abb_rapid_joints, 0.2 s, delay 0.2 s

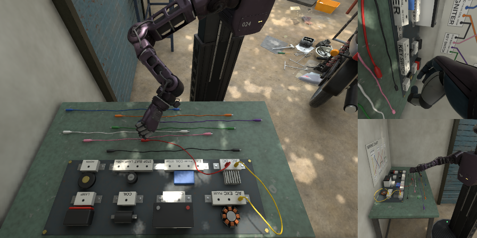R joints -25 65 9 113 1 -77 25, 355 -547 96, -21 -76 -62, 97 -26 0, 9, tips 15 24 91, 15 55 91, 6 37 62, -8 34 55, -18 33 50. Torso joints 695. Base. Camera 704 -507 636, -54 17 -83, 31 95 0
MoveAbsJ [-25.0,64.7,9.5,113.0,0.8,-76.8,24.9], vmax, fine, tool0;
g_MoveTo 9.4;
Set_thumb [14.9,23.7,90.6];
Set_index [14.5,54.7,91.4];
Set_middle [5.7,36.8,62.2];
Set_ring [-8.3,33.9,55.4];
Set_little [-18.1,33.3,50.2];
Set_torso [695.4];
Set_base [0.0,0.0,0.0];

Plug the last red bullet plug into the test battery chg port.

MoveAbsJ [-23.3,63.1,6.5,111.0,-1.6,-75.6,25.7], vmax, fine, tool0;
g_MoveTo 9.8;
Set_thumb [15.0,23.0,90.4];
Set_index [14.5,54.6,91.3];
Set_middle [5.7,36.8,62.4];
Set_ring [-8.3,33.9,54.7];
Set_little [-17.4,33.6,49.8];
Set_base [0.0,-0.1,0.0];
